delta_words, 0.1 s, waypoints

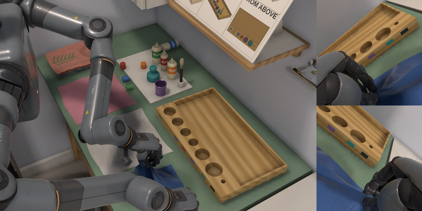R 52 924 530, 0 100 1, 88 0 47, 0, tips 18 47 120, 25 58 125, 6 58 124, -13 53 121. L -35 910 695, 0 100 0, -87 0 -48, 0, tips 19 -44 121, 25 -59 123, 6 -50 126, -13 -50 121. Camera 991, -1 69 72, 100 1 0

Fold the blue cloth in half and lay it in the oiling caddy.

R up 9 tipaway 0t503523488i498477490m500491496r500500500 L right 1 up 11 away 1 tipaway 0t503472485i499516494m500513493r500500500
